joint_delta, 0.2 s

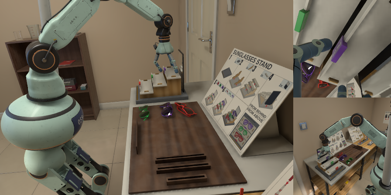R joints -28 38 80 -6 57 31, 504 262 145, -1 -3 -100, 100 0 -1, 128, tips 0 -26 146, 82 48 140, -82 47 140. Torso joints 276. Base. Camera 386 -872 473, 0 92 -40, 100 -3 -9

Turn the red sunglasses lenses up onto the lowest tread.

R500496499500505500499t500501500i500500500m500500500 B500500500
